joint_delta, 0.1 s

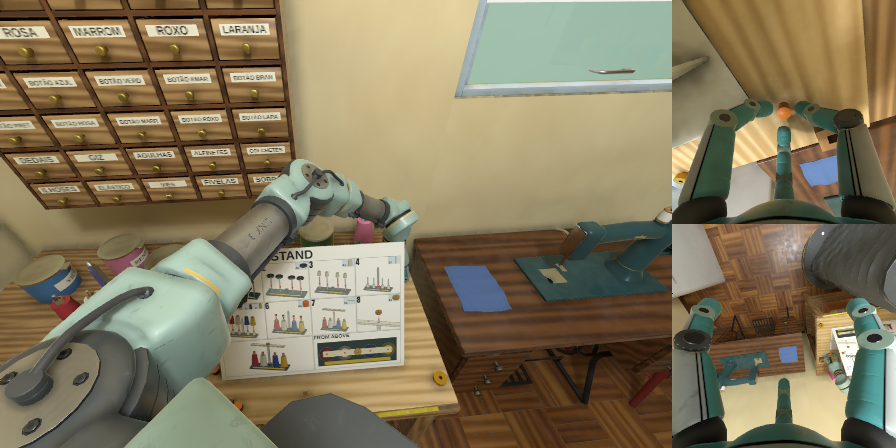R joints 155 56 -114 103 -110 149 76, 336 -339 1405, 0 0 -100, 0 100 0, 142, tips 0 -82 147, 71 41 147, -71 41 147. L joints 85 21 -126 59 -91 65 61, 602 217 880, 0 0 -100, 71 70 0, 30, tips 0 23 146, 20 -11 147, -20 -11 147. Torso joints 491. Base. Camera 97 47 1536, 63 43 -65, 57 -82 0

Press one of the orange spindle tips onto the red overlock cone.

Rm500500500 L482492503477502494492500t500499500i500500500m500500501 B500500500
